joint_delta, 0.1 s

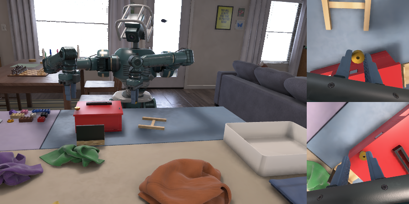R joints 90 63 -72 95 -88 109 148, 459 -362 174, -1 0 -100, -90 43 1, 33. L joints 106 6 -97 87 -74 86 138, 428 -46 139, 0 0 -100, 86 -50 0, 25. Torso joints 265. Base. Camera 1606 -183 507, -94 19 -30, 18 98 4

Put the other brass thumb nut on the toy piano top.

R500500500500500500500500 L499389510347508521462475 B500500500
